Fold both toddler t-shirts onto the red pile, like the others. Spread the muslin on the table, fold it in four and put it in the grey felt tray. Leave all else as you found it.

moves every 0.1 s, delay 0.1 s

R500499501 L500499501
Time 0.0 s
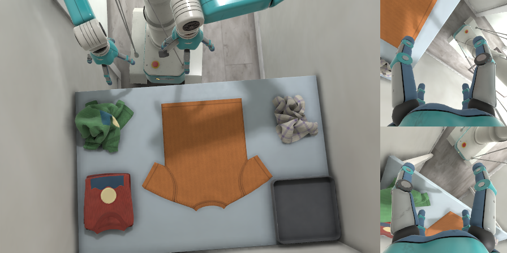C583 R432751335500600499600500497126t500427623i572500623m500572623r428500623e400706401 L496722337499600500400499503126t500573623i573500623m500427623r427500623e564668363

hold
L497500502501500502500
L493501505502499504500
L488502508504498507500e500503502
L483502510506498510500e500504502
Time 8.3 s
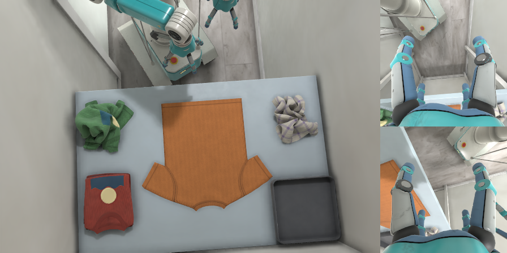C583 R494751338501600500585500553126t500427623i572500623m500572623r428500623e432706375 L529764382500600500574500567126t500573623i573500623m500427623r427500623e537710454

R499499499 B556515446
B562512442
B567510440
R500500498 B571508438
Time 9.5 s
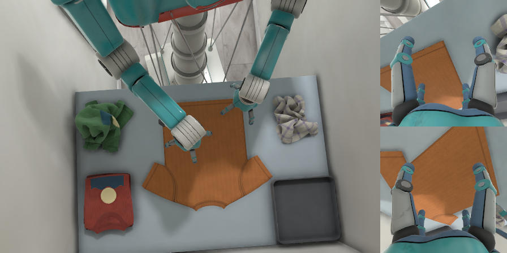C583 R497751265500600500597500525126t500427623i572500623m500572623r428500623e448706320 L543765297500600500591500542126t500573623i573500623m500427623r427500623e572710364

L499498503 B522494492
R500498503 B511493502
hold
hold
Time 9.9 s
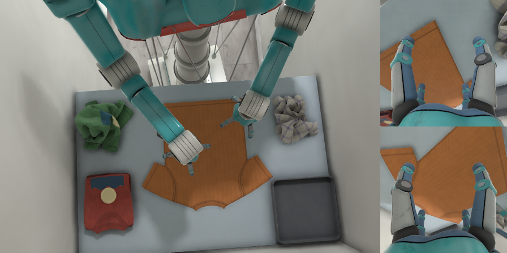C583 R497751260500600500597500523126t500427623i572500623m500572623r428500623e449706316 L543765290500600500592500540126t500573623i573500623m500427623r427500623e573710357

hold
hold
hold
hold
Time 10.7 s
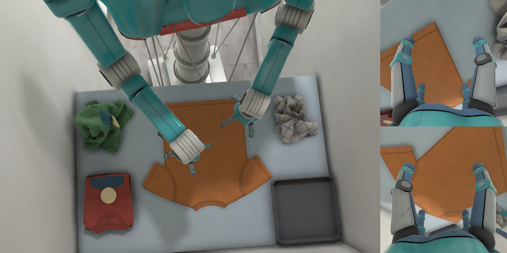C583 R497751260501600500597500524126t500427623i572500623m500572623r428500623e449706315 L544765291500600500591500541126t500573623i573500623m500427623r427500623e573710357

Li502500499r498500499
Li509500496r491500496
Li514500493r486500493
Li516500491r484500491
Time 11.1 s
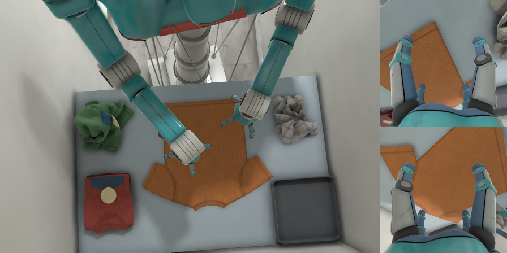C583 R497751260501600500597500524126t500427623i572500623m500572623r428500623e449706315 L544765291500600500591500541126t500573623i580500620m500427623r420500620e573710357

Li515500489r485500489
Li511500491r489500491
Li507500494r493500494
hold
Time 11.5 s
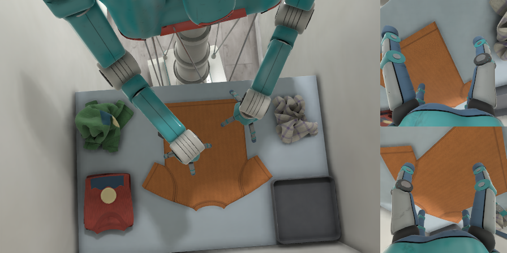C583 R497751260501600500597500524126t500427623i572500623m500572623r428500623e449706315 L544765291500600500591500541126t500573623i594500610m500427623r406500610e573710357

hold
Ri503500499r497500499
Ri510500495r490500495
Ri517500491r483500491
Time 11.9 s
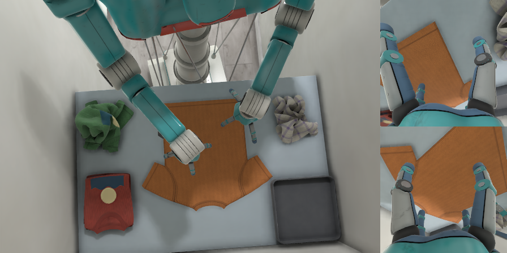C583 R497751260501600500597500524126t500427623i575500622m500572623r425500622e449706315 L544765291500600500591500541126t500573623i596500609m500427623r404500609e573710357

Ri514500492r486500492
Ri511500493r489500493
Ri508500494r492500494
Ri507500494r493500494
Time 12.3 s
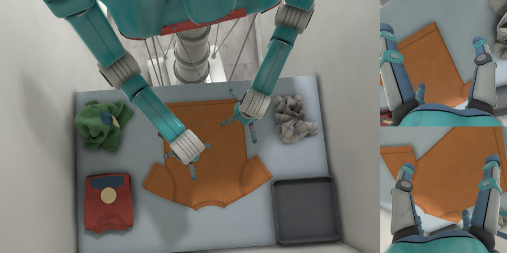C583 R497751260501600500597500524126t500427623i591500613m500572623r409500613e449706315 L544765291500600500591500541126t500573623i596500609m500427623r404500609e573710357

Ri506500495r494500495
Ri503500497
Ri503500497
hold
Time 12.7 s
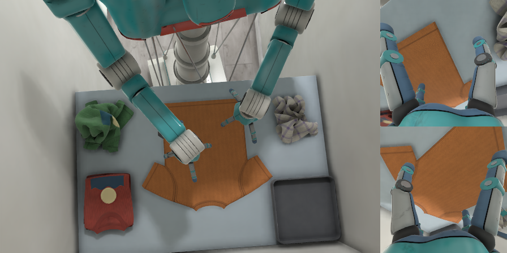C583 R497751260501600500597500524126t500427623i595500609m500572623r404500609e449706315 L544765291500600500591500541126t500573623i596500609m500427623r404500609e573710357

Ri501500499
Re500505499 Le500505500
hold
Re501507499 Le501508500
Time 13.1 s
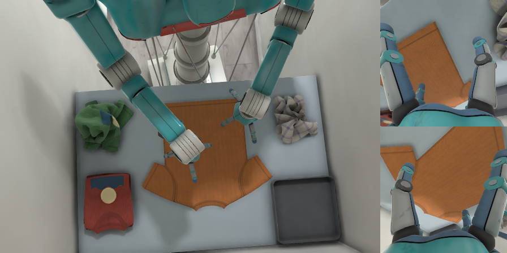C583 R497752260500600500597500524126t500427623i596500608m500572623r404500608e449707315 L544765291500600500591500541126t500573623i596500609m500427623r404500609e573712357

R500497500e501508499 Le501508499
Re501509499 Le501510499
Re501509498 L500497500e500509499
Re501509498 Le500510499
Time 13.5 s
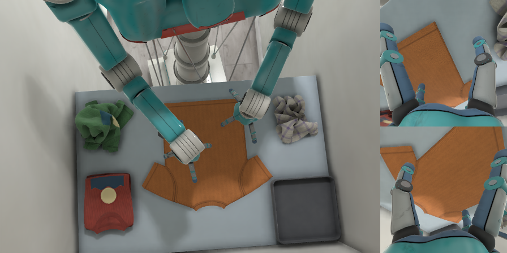C583 R497751260501600500597500524126t500427623i596500608m500572623r404500608e450711314 L544765291500600500591500541126t500573623i596500609m500427623r404500609e574716357

Re501510498 Le500511499
Re501511498 Le500512498
Re502512497 Le500513498
Re502512497 Le500513498
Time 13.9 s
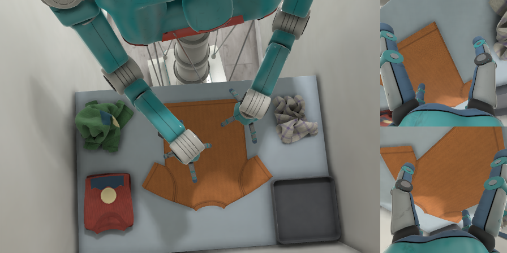C583 R497751260501600500597500524126t500427623i596500608m500572623r404500608e450716313 L544764291500600500591500541126t500573623i596500609m500427623r404500609e574721357

Re502512497 Le500513497
Re503512496 Le500514497
R501498500e497512491 Le499514497
R501498499e484509479 Le499514497
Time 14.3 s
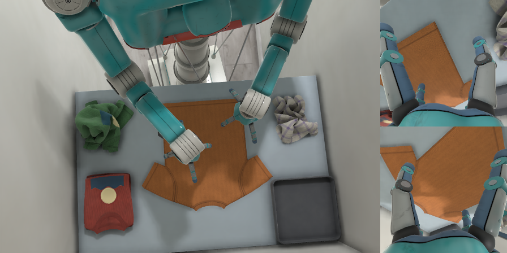C583 R498751260501600499597500524126t500427623i596500608m500572623r404500608e450721311 L544764291500600500591500541126t500573623i596500609m500427623r404500609e574727355

Re472504468 Le499514496
R499499500e474503469 Le499514496
R499499501e481502475 Le499513495
Re485502478 L500499500e502512494
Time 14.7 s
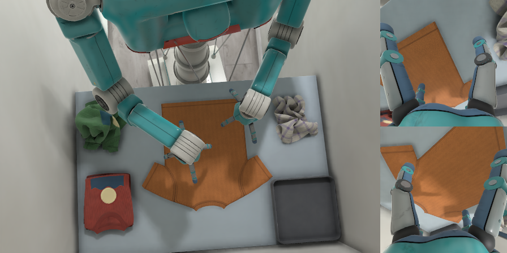C583 R497751260500600499597500524126t500427623i596500608m500572623r404500608e441723299 L544764291500600500591500541126t500573623i596500609m500427623r404500609e573733354

Re488502480 Le515510488
Re491502483 Le530505481
R500499500e492502485 Le530502480
Re493501486 Le524501483
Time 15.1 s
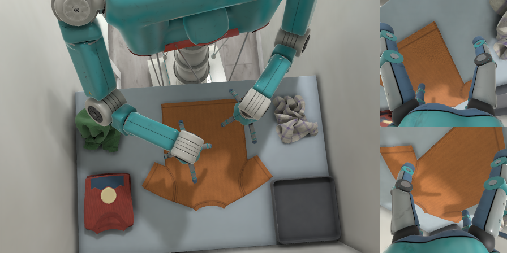C583 R498751260500600499597500524126t500427623i596500608m500572623r404500608e436723291 L544764291500600500591500540126t500573623i596500609m500427623r404500609e583735347

Re494501488 L500499501e519501486
Re496501489 Le515501487
R500499500e496502491 Le512502489
Re497501492 Le510501490
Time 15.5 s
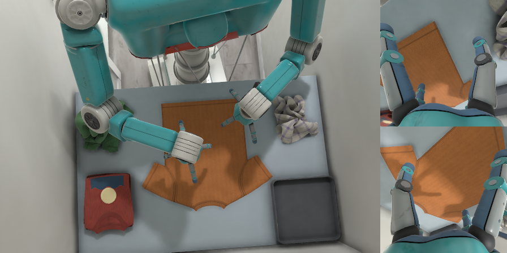C583 R497751260500600499597500524126t500427623i596500608m500572623r404500608e434724286 L544764291500600500591500540126t500573623i596500609m500427623r404500609e590736341

Re497501493 Le509501492
L500500501
Re498501496 Le505501495
hold
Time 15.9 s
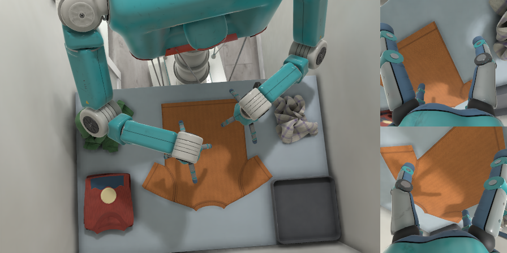C583 R497751260500600500597500524126t500427623i596500608m500572623r404500608e433724283 L544765291500600500591500540126t500573623i596500609m500427623r404500609e592736339

hold
Le502500497
hold
hold
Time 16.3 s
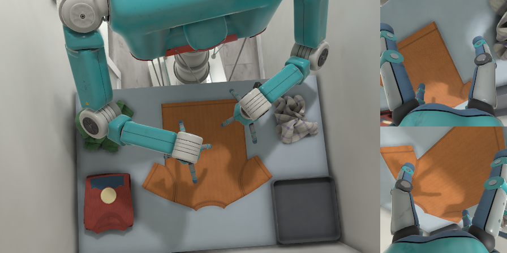C583 R497751260500600500597500524126t500427623i596500608m500572623r404500608e433725283 L544765291500600500592500540126t500573623i596500609m500427623r404500609e594736337

hold
hold
R495500496500501500500t500508500m500493500e491494495 L495499500500497500500t500492500m500508500
R489501491500502500500t500512500m500488500e483488490 L490499500500495500500t500488500m500512500
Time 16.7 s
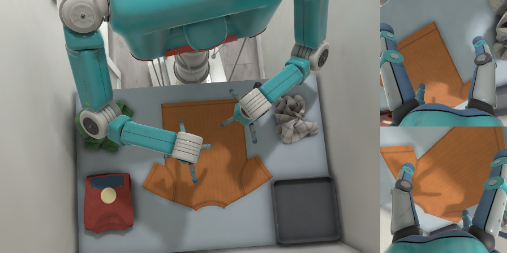C583 R497751260500600500597500524126t500428623i596500608m500572623r404500608e433725283 L544765291500600500591500541126t500572623i596500609m500427623r404500609e594736337

R481503484500502500500t500512500m500489500e476484488 L484500500500492500500t500488500m500511500e490500494
R475504480500503500500t500509499m500490499e471481488 L480500500500490500500t500491499m500511499e488499492
R472506477500504500500t500507500m500490500e469478489 L476500500500488500500t500493500m500511500e483500492
R471507476500504500500t500505500m500489500e471479491 L473500500499486500500t500495500m500511500e480501493
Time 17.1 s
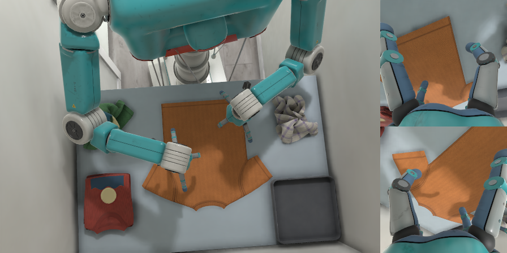C583 R487754251500600500598500520100t500443623i596500608m500557623r404500608e420715277 L535765291500600500584500554100t500557623i596500609m500444623r404500609e587736334

R472508478500504500500t500505500m500488500e477486497 L473500500499485500500t500495500m500512500e478501494
R475509480500504500500t500506500m500489500 L473500501500486500500t500494500m500512500e478501495
R477511483500504500500t500507500m500489500 L473500502500486500500t500493500m500512500e480499494
R479511486500503500500t500508500m500488500 L473501502500486500500t500492500m500512500e483497492
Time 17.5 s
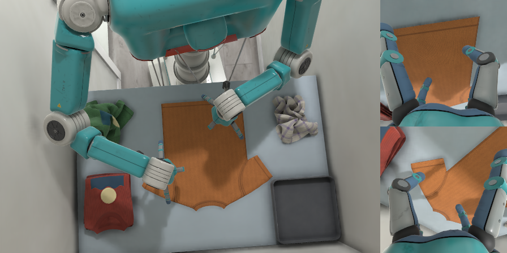C583 R477757243500600500599500514083t500448623i596500608m500546623r404500608e414712276 L525766291500600500572500569083t500552623i596500609m500455623r404500609e580737332

R481512489500503500500t500508500m500488500 L474501502500486500500t500492500m500512500e485495491
R483513490t500508500m500488500 L475501503500486500500t500492500m500512500e485495491
R484515492500502500500t500509500m500487500 L475501503499485500500t500490500m500512500e485495492
R486516493500502500500t500512500m500494500 L475501504499486500500t500488500m500506500e485495493
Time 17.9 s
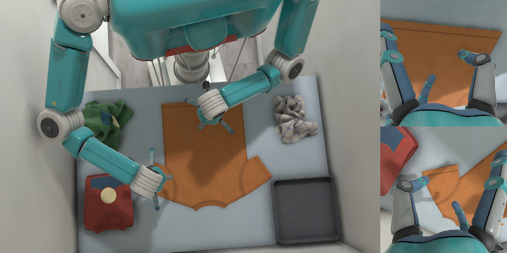C583 R469765237500600500599500510058t500459623i596500608m500531624r404500608e408713278 L512767291500600500553500585057t500540623i596500609m500470623r404500609e571734328

R489516495499502500500t500512500m500494500 L477501504500487500500t500488500m500506500e486494493
R491515497499502500500t500512500m500496500 L480501504500488501500t500488500e489494493
R494512498t500504499m500491498 L485500504500491501500t500496499m500509498e492495495
R496507499500501500500t500514494i496500503m500476489r502500502 L490500503500494500500t500486494i496500503m500523489r504500503e495497496
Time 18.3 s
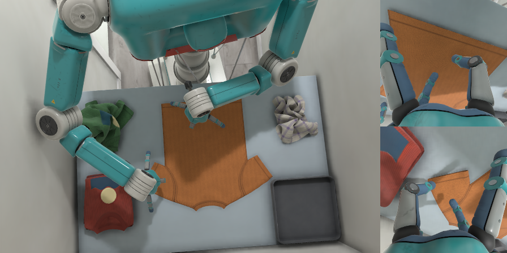C583 R465771235500600500600500508038t500473623i596500608m500524623r404500608e407714280 L503767293500600500537500593037t500527623i596500609m500477623r404500609e566732325

Rt500503499i500500501m500496499r501500500 L495500501t500496499i501500500m500505498r499500500
R500500501t500511497i497500502m500488495r502500502 L498499501t500489496i497500502m500511494r503500502
Rt500497503i502500499m500512505r499500499 Lt500503503i502500498m500487505r498500498
Rr497500497
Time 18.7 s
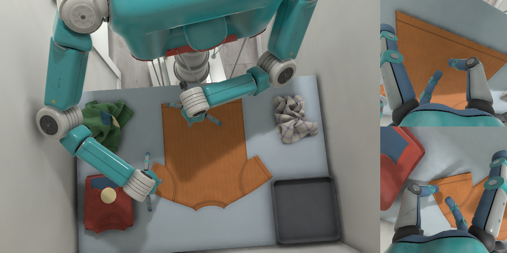C583 R464772235500600500600500507018t500481621i594500610m500512619r406500611e407715280 L502768293500600500535500594017t500518620i594500610m500488618r406500610e565731324

Rr497500497 Li502500499r498500499
hold
R500498501r497500497
R500497502
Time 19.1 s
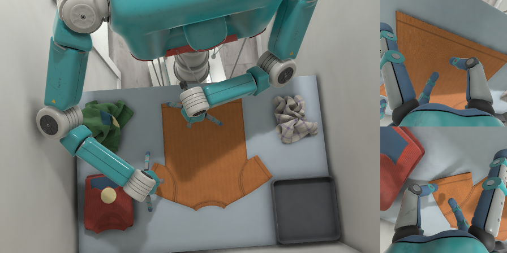C583 R464772235500600500600500507033t500476623i596500609m500523623r406500610e407715280 L502768293500600500535500594034t500523623i596500608m500477623r404500608e565731324

Rm500501500
hold
hold
Re502505503 Lr500500499
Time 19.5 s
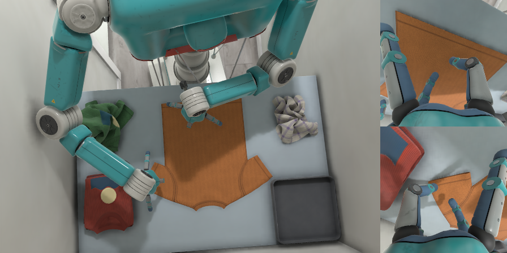C583 R464772235500600500600500507034t500476623i596500609m500524623r406500610e407715280 L502768293500600500535500594034t500523623i596500609m500476623r404500609e565732324

Re507514508 Li500500499
Re511520512
Re513522514
Re515521514 Lr498500498
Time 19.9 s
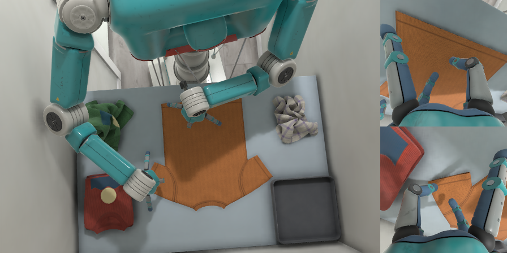C583 R464772235501600500600499507034t500476623i596500609m500524623r406500610e411722285 L502768293500600500535500594034t500523623i593500611m500476623r407500611e565731324

Re517520513 Li502500498r498500498
Re515516511 Li502500498r498500498
Li502500498r498500498
Li502500498r496500496
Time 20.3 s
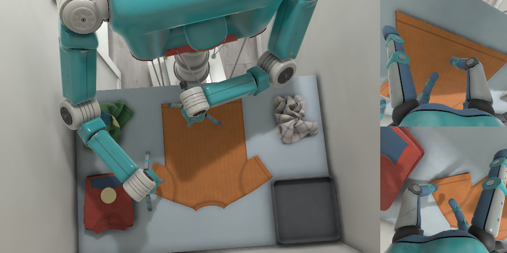C583 R464772235501600500600499507034t500476623i596500609m500524623r406500610e416728289 L502768293500600500535500594034t500523623i592500612m500476623r408500612e565731324

L500499500i502500498
Li502500498
hold
R501499500
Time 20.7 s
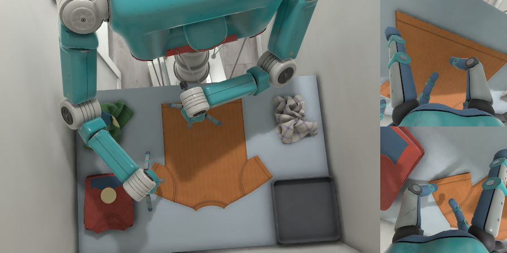C583 R464772235500600500600500507034t500476623i596500609m500524623r406500610e416728289 L502768293500600500535500594034t500523623i590500614m500476623r408500612e565731324

R502499500 L499499501i504500497 B500500497
R503499500500499500500 L498499501 B500500493
R504499500 L497499501500501500500 B500500488
R505498500500499500500 L495498501499502500500i503500497 B500500485
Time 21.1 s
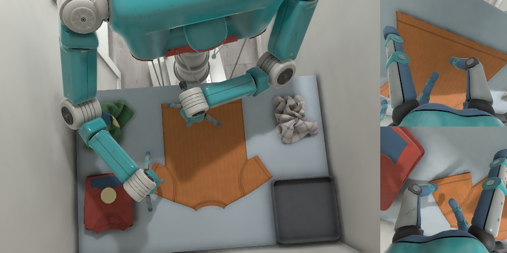C583 R464772235500600500600500506034t500476623i596500609m500524623r406500610e416728290 L501768293500600500537500593034t500523623i593500612m500476623r408500612e564731323

R506498499500498500500 L495498501499502500500i503500497 B500499482
R509498498500497500500 L495499501500502500500i503500497 B500498480
R512499497500497500500 L496499501i502500498 B500498479
R513499496500497500500 L496499500 B500497478
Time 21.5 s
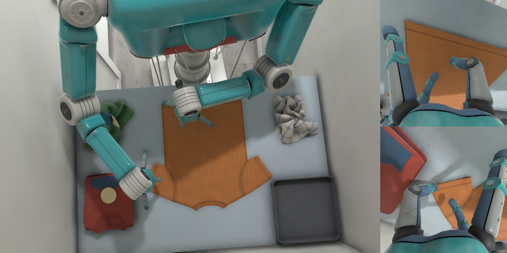C583 R461772236500600500600500504034t500476623i596500609m500524623r406500610e416727292 L496768293500600500544500590034t500523623i593500612m500476623r408500612e562731320

R515499496500497500500 L496498500 B500496477
R516499495500496500500 L497498501i504500496 B500495478
R516498495499496500500 L498499501 B500494479
R516498496500496500500 B500493480
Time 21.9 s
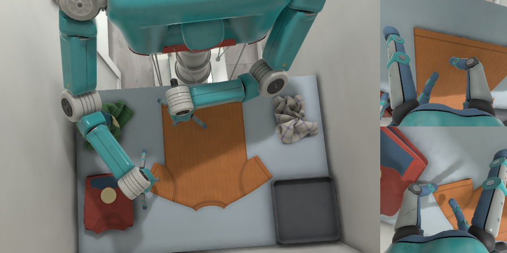C583 R460772236500600500600500503034t500476623i596500609m500524623r406500610e418726295 L490768294500600500551500586034t500523623i592500612m500476623r408500612e557730315

R515498496500496500500 L499499501 B500492482
R514498495500496500500 B500492485
R513499496500497500500 L500499500500499500500 B499491488
R511499497500497500500 L501498500 B499490491
